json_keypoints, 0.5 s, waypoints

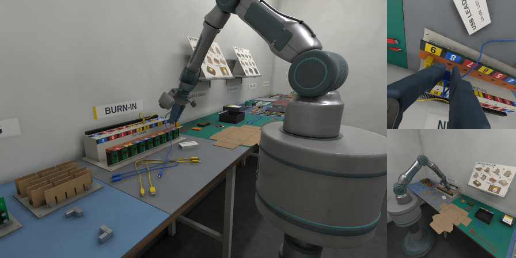R 675 -115 925, 39 8 -92, -13 99 4, 14. Base. Camera -16 713 1177, 54 -80 -27, -83 -56 0
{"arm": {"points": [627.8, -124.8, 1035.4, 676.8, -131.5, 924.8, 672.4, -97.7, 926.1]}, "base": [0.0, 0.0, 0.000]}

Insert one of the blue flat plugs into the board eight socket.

{"arm": {"points": [628.6, -124.7, 1029.6, 676.8, -124.3, 919.2, 674.2, -104.5, 920.0]}, "base": [0.1, 0.2, 0.001]}
